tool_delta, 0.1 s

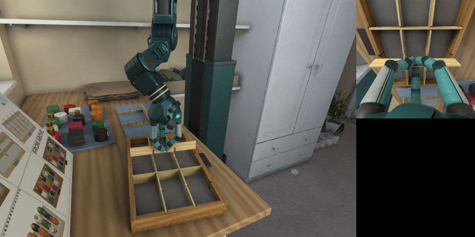R -34 343 535, -1 100 0, -96 -1 28, 0, tips 0 -7 151, 6 3 151, -10 6 153. Base. Camera 1179, 1 42 91, 100 -3 0

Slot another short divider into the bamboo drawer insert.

R503498500501500499499t500509495i488493492m516491490 B500500500
